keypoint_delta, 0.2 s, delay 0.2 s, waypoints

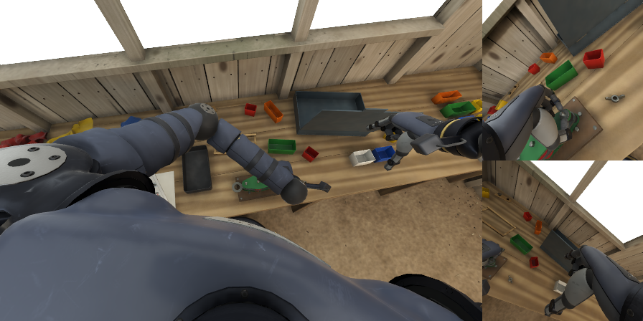R 356 405 225, 0 100 -1, -9 1 100, 71, tips 15 -12 123, 16 104 124, 6 44 75, -10 40 66, -21 39 60. L 159 678 229, 0 100 0, 0 0 -100, 9, tips 18 -29 107, 18 -63 108, 6 -45 64, -10 -42 58, -22 -41 52. Base. Head 20 66. Camera 1588, 0 91 41, 100 0 0

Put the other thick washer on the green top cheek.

R500500500499500505500500496t499500501i500502499m500500500r500500501l500500499 L500499500501500489501500511t499508500i499491500m500501507r500501502l500500503 E497499
